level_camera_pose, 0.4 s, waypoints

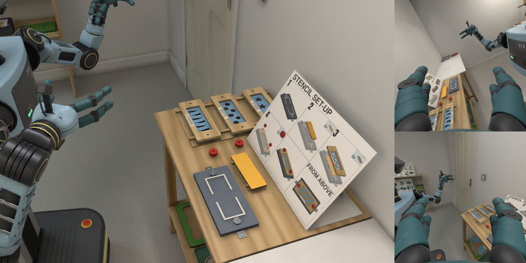R -254 482 689, 17 7 98, 98 2 -18, 112, tips 19 -66 131, 19 66 131, -19 66 131, -19 -66 131. L -284 532 1267, 24 8 -97, -90 40 -19, 112, tips 19 66 131, 19 -66 131, -19 -66 131, -19 66 131. Base. Camera 952, 0 65 76, 100 0 0
R436620422517507598598502482112t500500500i500500500m500500500r500500500 L429633567524508403410540481112t500500500i500500500m500500500r500500500 B500500500

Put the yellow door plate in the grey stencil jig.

L428633566524508403410540481112 B514504490
